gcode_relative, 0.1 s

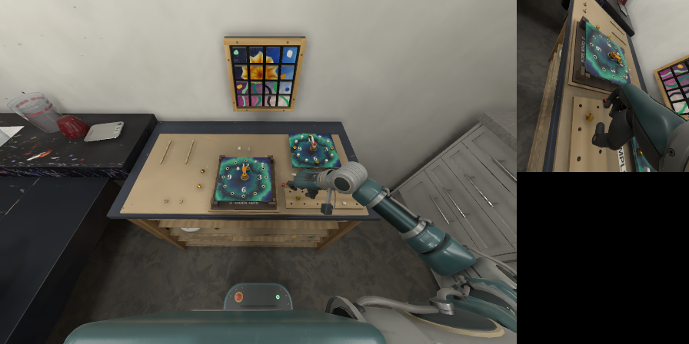R 451 -167 870, 12 -8 -99, 50 87 -1, 18, tips 17 23 106, 17 70 107, 6 43 74, -10 40 66, -22 39 59. Base. Head 0 54. Camera 126 -5 1455, 59 0 -81, 0 -100 0

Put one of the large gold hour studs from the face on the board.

G91 G1 X-0.5 Y-0.1 Z-0.8 A1.0 B1.8 C0.2 S19.0
